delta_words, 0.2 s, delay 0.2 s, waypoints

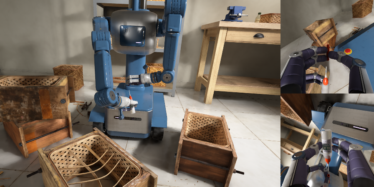R -31 363 813, 44 48 76, -88 42 24, 21, tips 0 -20 146, 12 18 147, -12 18 147. L -59 253 898, -91 30 29, 40 45 80, 1, tips 0 11 130, 12 -8 131, -12 -8 131. Camera 700, 2 33 94, 100 -5 0

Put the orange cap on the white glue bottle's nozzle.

R right 0 tipaway 0 close 15t500507498i500495499m500494498 L right 2 down 9 near 4 tipaway 0 close 1t500495497i500502499m500503499
